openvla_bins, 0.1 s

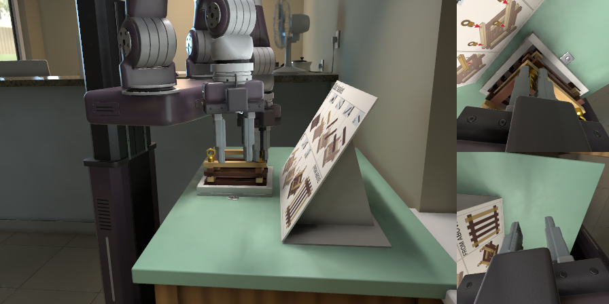R 10 3 652, 3 97 24, -99 7 -15, 36. L 76 7 935, 3 97 25, -89 13 -43, 14. Base. Camera 338, -2 -97 -25

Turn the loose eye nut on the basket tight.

128 128 128 128 128 128 97 128 128 128 129 169 139 0 128 128 128
